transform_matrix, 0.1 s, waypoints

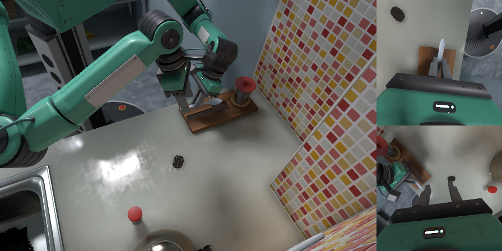R 581 -101 240, 28 14 -95, 45 -89 0, 46. L 538 34 72, -14 -36 -92, -83 55 -8, 10. Base. Camera 809 -491 755, -28 51 -81, 83 56 7
right matrix: 0.850 0.447 0.277 0.581 0.424 -0.895 0.141 -0.101 0.311 -0.002 -0.950 0.240; gripper: 0.046
left matrix: -0.537 -0.831 -0.141 0.538 -0.756 0.549 -0.356 0.034 0.373 -0.084 -0.924 0.072; gripper: 0.010
base: 0.000 0.000 0.000

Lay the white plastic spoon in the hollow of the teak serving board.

right matrix: 0.852 0.445 0.275 0.573 0.423 -0.896 0.138 -0.120 0.308 -0.002 -0.951 0.242
left matrix: -0.490 -0.853 -0.182 0.562 -0.800 0.523 -0.296 0.052 0.347 0.001 -0.938 0.060; gripper: 0.007
base: 0.000 0.000 0.001
